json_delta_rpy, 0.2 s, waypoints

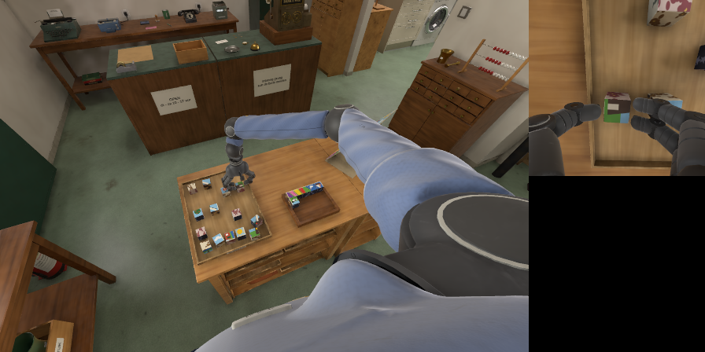R 800 -251 43, 0 0 -100, 14 99 0, 45, tips 0 -35 159, 15 33 160, -15 33 161. Base. Head -28 50. Camera 126 -43 959, 56 -30 -77, -47 -88 0

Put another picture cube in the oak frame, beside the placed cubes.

{"arm": {"position": {"x": 0.1, "y": 0.0, "z": -0.1}, "grip": 0.17, "thumb": {"thumb_x": 0.0, "thumb_y": 10.0, "thumb_z": 0.0}, "index": {"index_x": 0.0, "index_y": -12.0, "index_z": 0.0}, "middle": {"middle_x": 0.0, "middle_y": -12.0, "middle_z": 0.0}}, "head": {"pan": 0.1, "tilt": 0.0}}
